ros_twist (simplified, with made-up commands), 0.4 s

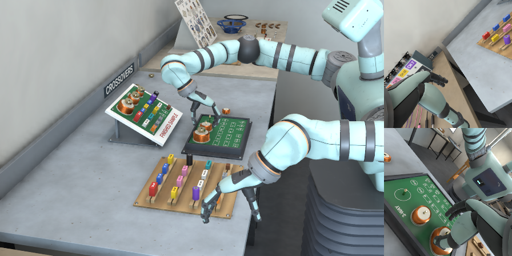R 535 -151 919, 0 0 -100, -100 8 0, 47, tips 12 10 104, 18 70 105, 4 69 105. L 475 471 994, 0 0 -100, -100 1 0, 81, tips 13 10 103, 18 -89 104, 3 -90 105. Base. Camera 530 1262 1538, 3 -91 -41, -100 -4 1

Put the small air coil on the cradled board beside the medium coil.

right_twist: {linear: {x: -0.076, y: -0.244, z: 0.003}, angular: {x: 0.00, y: -0.01, z: 0.39}}
right_gripper: {position: 0.049}
right_thumb: {thumb_x: 0.000, thumb_y: 0.000, thumb_z: 0.000}
right_index: {index_x: 0.000, index_y: 0.000, index_z: 0.000}
right_middle: {middle_x: 0.000, middle_y: 0.000, middle_z: 0.000}
left_twist: {linear: {x: 0.000, y: -0.001, z: 0.000}, angular: {x: 0.00, y: 0.00, z: 0.00}}
left_gripper: {position: 0.081}
left_thumb: {thumb_x: 0.000, thumb_y: 0.000, thumb_z: 0.000}
left_index: {index_x: 0.000, index_y: 0.000, index_z: 0.000}
left_middle: {middle_x: 0.000, middle_y: 0.000, middle_z: 0.000}
cmd_vel: {linear: {x: 0.000, y: 0.000}, angular: {z: 0.000}}
